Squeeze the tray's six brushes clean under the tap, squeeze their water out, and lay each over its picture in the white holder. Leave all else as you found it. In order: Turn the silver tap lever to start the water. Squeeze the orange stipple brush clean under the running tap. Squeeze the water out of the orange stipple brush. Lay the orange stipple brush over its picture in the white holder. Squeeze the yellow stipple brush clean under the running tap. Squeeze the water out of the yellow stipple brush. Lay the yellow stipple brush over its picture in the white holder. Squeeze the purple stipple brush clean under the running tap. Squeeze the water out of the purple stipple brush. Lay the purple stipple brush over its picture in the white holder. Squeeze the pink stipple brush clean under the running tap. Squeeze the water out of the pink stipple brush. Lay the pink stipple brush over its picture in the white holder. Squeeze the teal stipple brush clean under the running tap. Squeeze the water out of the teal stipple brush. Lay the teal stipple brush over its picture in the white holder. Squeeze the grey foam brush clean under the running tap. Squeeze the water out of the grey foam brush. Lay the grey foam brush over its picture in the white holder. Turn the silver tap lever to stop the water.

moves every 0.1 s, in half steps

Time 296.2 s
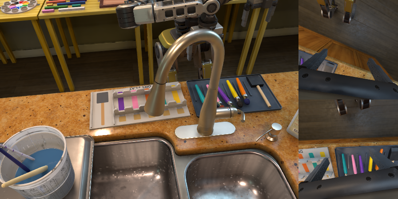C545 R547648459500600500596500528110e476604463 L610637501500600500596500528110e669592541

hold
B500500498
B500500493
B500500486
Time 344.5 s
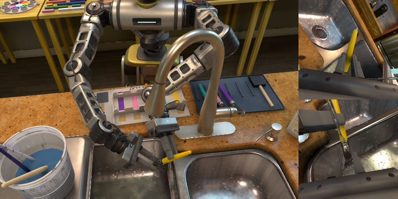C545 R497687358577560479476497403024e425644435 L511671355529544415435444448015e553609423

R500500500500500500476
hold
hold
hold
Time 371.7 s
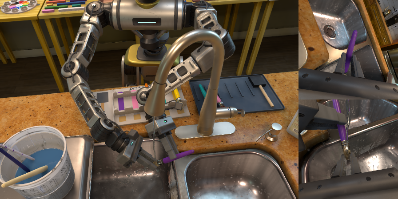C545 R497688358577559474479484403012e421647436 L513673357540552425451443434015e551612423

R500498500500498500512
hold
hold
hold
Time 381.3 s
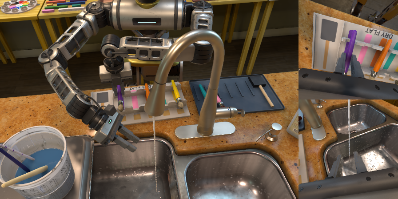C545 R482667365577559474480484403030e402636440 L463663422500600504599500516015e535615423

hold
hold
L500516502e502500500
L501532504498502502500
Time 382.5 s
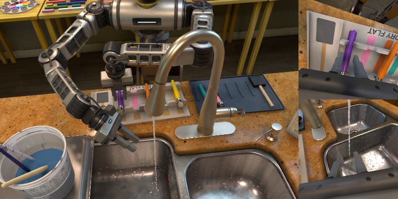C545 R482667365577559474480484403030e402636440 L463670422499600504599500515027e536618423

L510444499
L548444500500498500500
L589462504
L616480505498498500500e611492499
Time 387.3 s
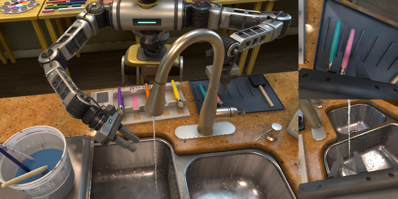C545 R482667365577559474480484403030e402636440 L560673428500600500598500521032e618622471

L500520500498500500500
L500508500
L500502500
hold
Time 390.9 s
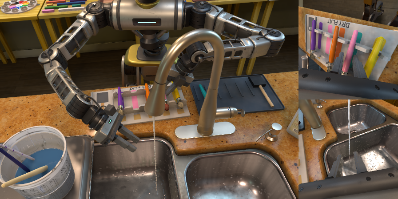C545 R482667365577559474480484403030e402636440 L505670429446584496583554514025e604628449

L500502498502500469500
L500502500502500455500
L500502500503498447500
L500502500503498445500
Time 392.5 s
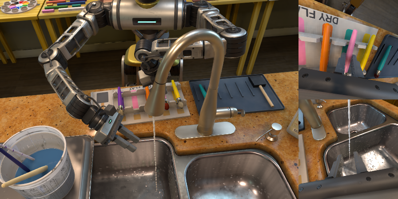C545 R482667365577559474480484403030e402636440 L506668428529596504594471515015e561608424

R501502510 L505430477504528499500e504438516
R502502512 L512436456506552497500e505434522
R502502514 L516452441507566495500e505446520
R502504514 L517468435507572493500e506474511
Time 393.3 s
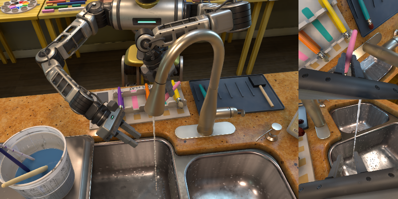C545 R483668370577559474480484403030e398636442 L511652406536591482567461437015e561591430

R501502508 L501508431494572471500e481502496
R501502506 L499508432492570469500e484500498
R501500504 L497508432489568467500e484498498
L499508434489564463500e484498498
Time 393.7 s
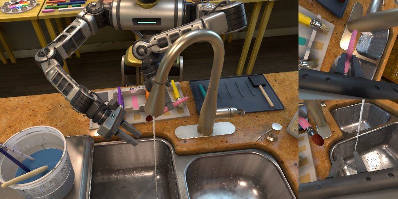C545 R483668371577559474480484403030e397636443 L511654391540581457517447417015e557592429

L499508434486562457500
L497508434484558456500e483508494
L499520432484552458500
R504502499 L503534431485544462500
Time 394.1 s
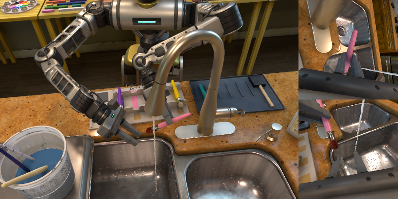C545 R483668371577559474480484403030e397636443 L511656376539562432464442427015e554593428

R516512496 L504540443491526477500
R529522494 L505538463
R543532492 L506524481
R549538489
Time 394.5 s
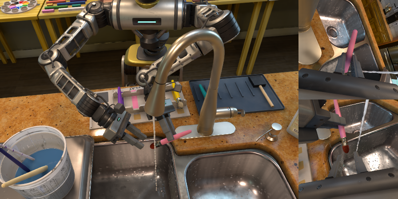C545 R489672370577559474480484403030e402638441 L512664367537555425450444434015e552598426

R543534490
R529524492500502498470
R514512496
R504504499500500500500
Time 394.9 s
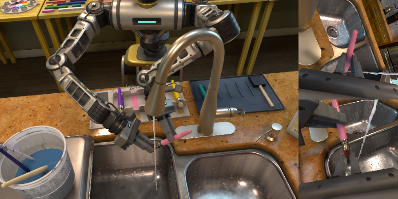C545 R496678369577558474480484403012e408641439 L512664367537555425451444434015e552598426

hold
hold
hold
hold
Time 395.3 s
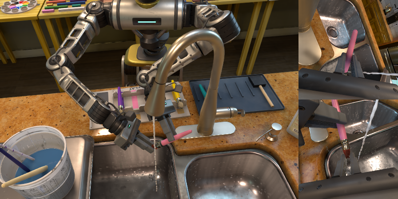C545 R496678369577558474480484403012e408641439 L512664367538555425451444434015e552598426

R505520477 L501522478
R508542455 L504544457
R511550448 L507552451
R508540457500500500512 L504542457
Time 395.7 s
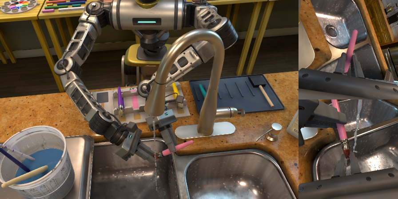C545 R497685361577558475480484403012e417645437 L513671360538555425451444434015e551604424

R505522475 L501524476
hold
hold
R500500500498502500476
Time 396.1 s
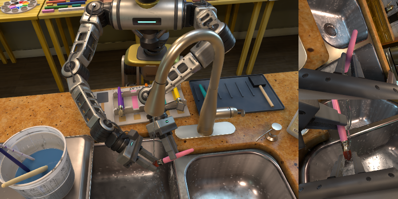C545 R497688358577558475480484403024e422646436 L513674357537555425451444434015e550607423

hold
hold
hold
R500500500502500502512
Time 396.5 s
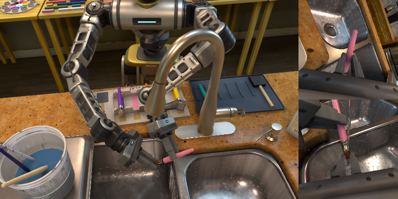C545 R497688358577558474480483404012e421646436 L513674357537555425451444434015e550607423

hold
R500502500500500500500
hold
hold
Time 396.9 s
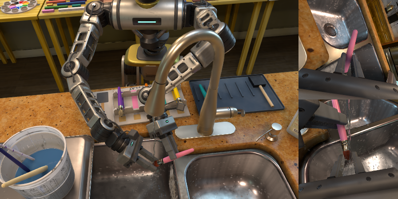C545 R497688358577558474480484403024e422646436 L513674357537555425451444434015e550607423

hold
R500500500500500500476
hold
hold
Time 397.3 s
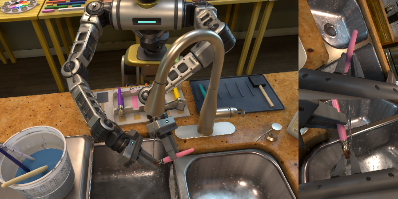C545 R497688358577558474480484403012e422646436 L513674357537555425451444434015e550607423

R500498500
R500498500500500500512
hold
hold
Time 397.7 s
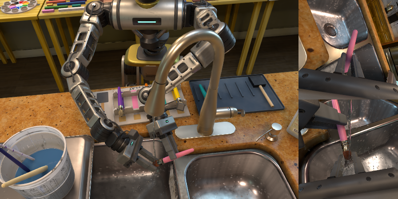C545 R497688358577558474480484403024e422646436 L513674357537555425451444434015e550607423

hold
R500500500500500500476
hold
R500500500
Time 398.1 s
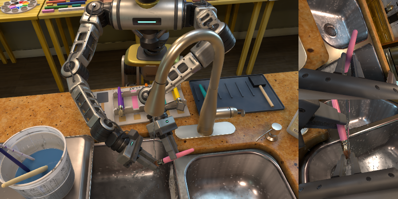C545 R497688358577559474480484403012e421646436 L513674357537555425451444434015e550607423

hold
R500500500500500500512
hold
hold
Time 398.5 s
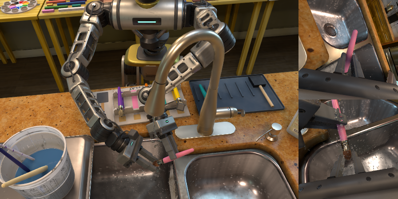C545 R497688358577558474480483403024e421646436 L513674357537555425451444434015e550607423

hold
R500500500500500500476
hold
hold
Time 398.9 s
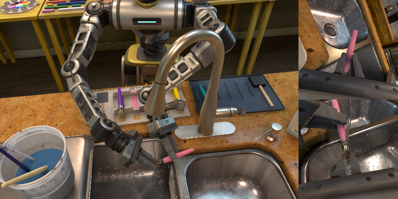C545 R497688358577559474480483403012e421646436 L513674357537555425451444434015e550607423

hold
R500500500500500500512
hold
hold
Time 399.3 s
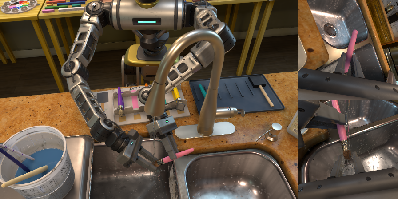C545 R497688358577559474480483403024e421646436 L513674357537555425451444434015e550607423

hold
R500500500500500500476
hold
hold
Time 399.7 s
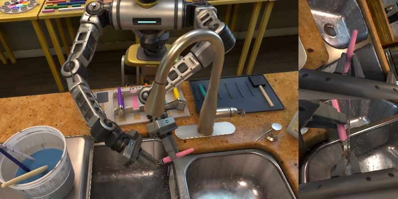C545 R497688358577559474480483403012e421646436 L513674357537555425451444434015e550607423

hold
R502500500500500500512
hold
hold
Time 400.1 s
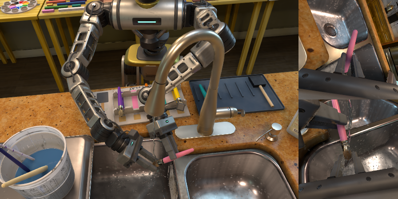C545 R497688358577559474480483403024e422646436 L513674357537555425451444434015e550607423

hold
R498500500500500500476
hold
hold
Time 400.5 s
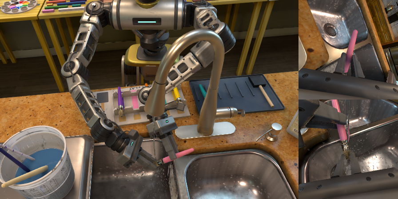C545 R497688358577559474480483403012e422646436 L513674357537555425451444434015e550607423

hold
R500500500500500500512
hold
hold
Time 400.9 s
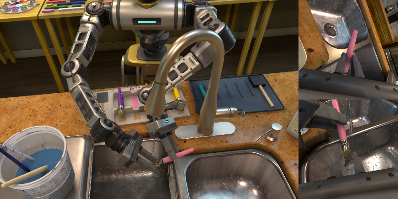C545 R497688358577559474480483403024e422646436 L513674357537555425451444434015e550607423

hold
R500500500500500500476
hold
hold
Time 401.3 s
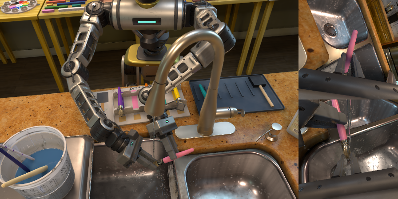C545 R497688358577559474480483403012e421646436 L513674357537555425451444434015e550607423

hold
R502498500500500500512
hold
R500500500
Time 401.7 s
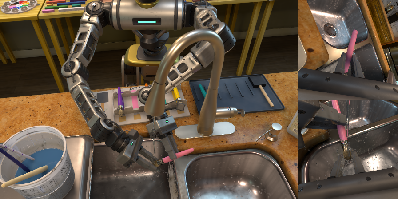C545 R497688358577559474480483403024e422646436 L513674357537555425451444434015e550607423

hold
R500502500500500500476
hold
hold
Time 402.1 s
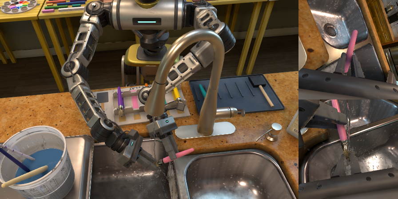C545 R497688358577559474480483403012e422646436 L513674357537555425451444434015e550607423

hold
R500498500500500500512
hold
L500500500
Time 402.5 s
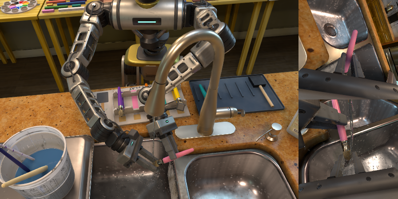C545 R497688358577559474480483403024e422646436 L513674357537555425451444434015e550607423

hold
R500502500500500500476
hold
hold
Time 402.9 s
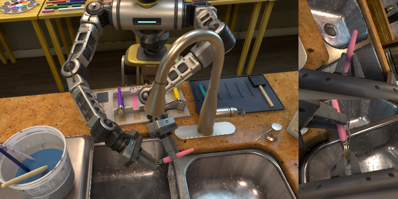C545 R497688358577559474480483403012e422646436 L513674357537555425451444434015e550607423

hold
R500500500500500500512
hold
hold
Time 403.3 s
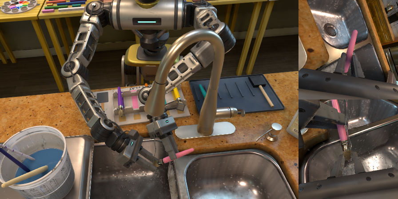C545 R497688358577559474480483403024e422646436 L513674357537555425451444434015e550607423

hold
R500500500500500500476
hold
hold
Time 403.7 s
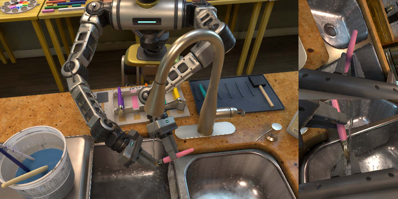C545 R497688358577559474480483403012e422646436 L513674357537555425451444434015e550607423

hold
R500498500502500500512
hold
hold
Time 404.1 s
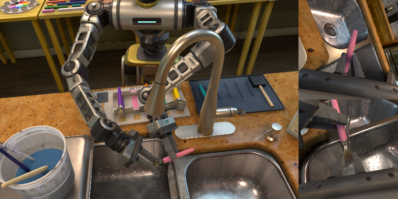C545 R497688358577559475480484403024e422646436 L513674357537555425451444434015e550607423

hold
R500500500498500500476
hold
hold
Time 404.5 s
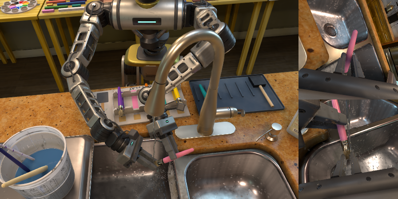C545 R497688358577559474480483403013e422646436 L513674357537555425451444434015e550607423

hold
R500488512 L498488512
R496468533 L495468535
R492454547 L492454547
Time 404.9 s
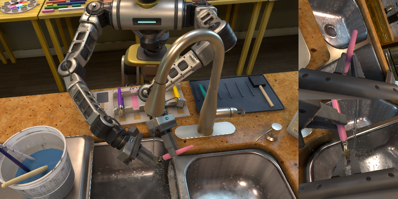C545 R497685361577559474480483403012e417645437 L513671360537555425451443434015e551604424

R493454549 L492454547
R497468535502500500512 L495468535
R498486516 L498486516
hold
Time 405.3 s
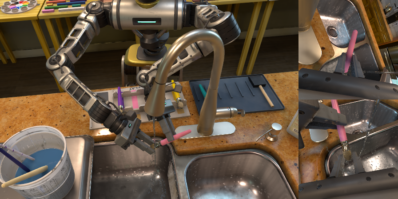C545 R496678369576559474480484403024e408641439 L512664367537555425451443434015e553599426

hold
hold
hold
hold
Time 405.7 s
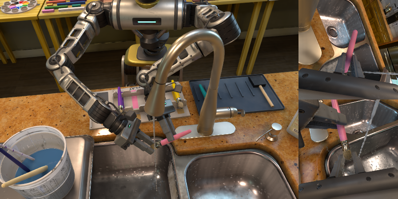C545 R496678369577559474480484403024e408641439 L512664367537555425451444434015e553599426

R500500500500500500476
hold
hold
hold
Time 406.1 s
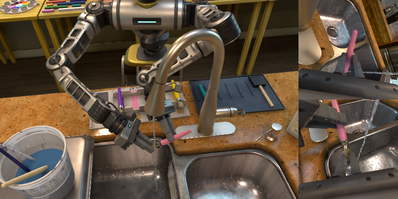C545 R496678369577559474480484403012e408641439 L512664367537555425451444434015e553599426

R502500500500500498512
hold
R500500500500500500500
hold
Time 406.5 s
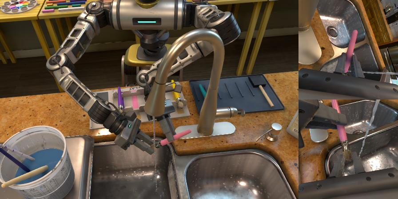C545 R496678369577558474480484403024e408641439 L512664367537555425451444434015e553599426

R500500500500500500476
hold
hold
hold
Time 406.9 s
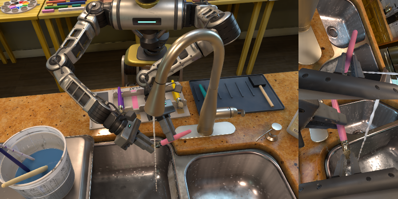C545 R496678369577558474480484403012e408641439 L512664367537555425451444434015e553599426

hold
hold
hold
R500500500500500500512
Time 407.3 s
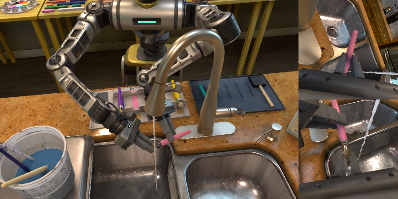C545 R496678369577558474480484403012e408641439 L512664367537555425451444434015e553599426

hold
hold
hold
R500500500500500500476
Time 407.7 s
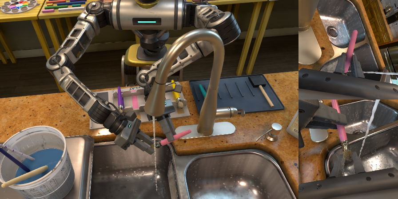C545 R496678369577558474480484403024e408641439 L512664367537555425451444434015e553599426

hold
hold
hold
hold
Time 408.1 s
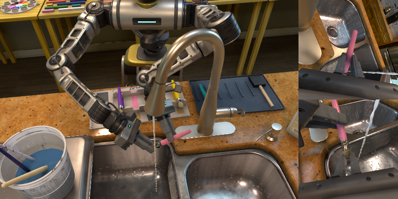C545 R496678369577559474480484403012e408641439 L512664367537555425451444434015e553599426

hold
hold
hold
hold
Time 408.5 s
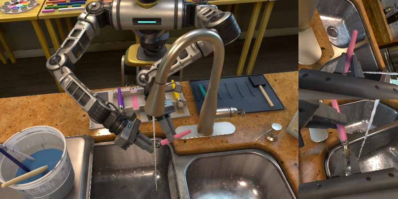C545 R496678369577559474480484403012e408641439 L512664367537555425451444434015e553599426

R500500500500500500518
hold
hold
hold
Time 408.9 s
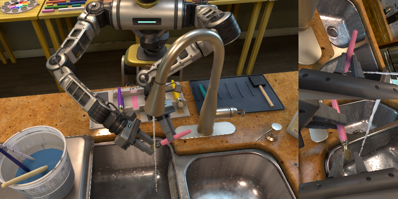C545 R496678369577559474480484403030e408641439 L512664367537555425451444434015e553599426

R498498500
R487488506
R469476510 L500498502
R453466508 L499488510504490514500
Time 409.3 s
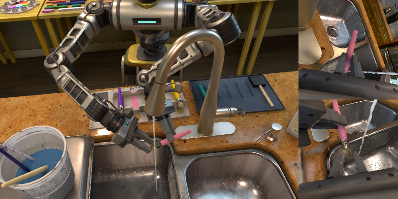C545 R493675370577559474480484403030e405640440 L512664367537555425451444434015e553599426

R448460503 L497476523510480529500
R457464494 L495466535514468545500
R470472486 L488464548517458554500
R484486488 L479472557520452556500
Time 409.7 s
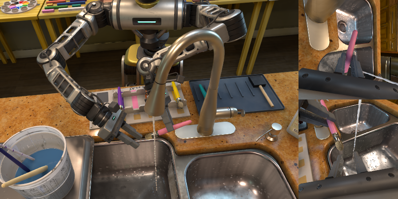C545 R483668369577559474480484403030e399637442 L510657375533572439485440421015e559597427

L472484564519448554500
L465496569519442550500e504506499
L460504574520440546500e496508497
L454506577518438542500e493512495
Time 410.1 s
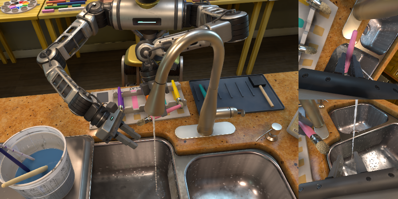C545 R483667368577559474480484403030e400637442 L503656389522590462540456419015e561599427

L454506577517436538500e493512495
L456506577517432534500e489510495
L454506577518430530500e487510496
R498500500 L452508577518428526500e483510494
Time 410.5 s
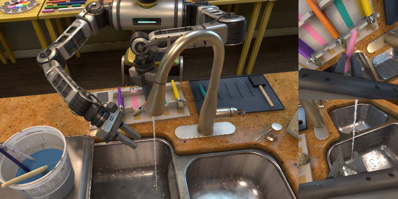C545 R483667368577559474480484403030e400637442 L493657406511598482582481447015e558601426

L449512573515426524500e481510494
L448520566515428518500e475514493
L449526555514430514500e469514494
L455524542510442511500
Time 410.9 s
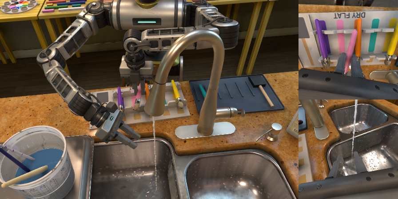C545 R483667368577559474480484403030e399637442 L482661420503600497600497495015e553603424

L468520529507460505500
L484512516504478503500
hold
hold
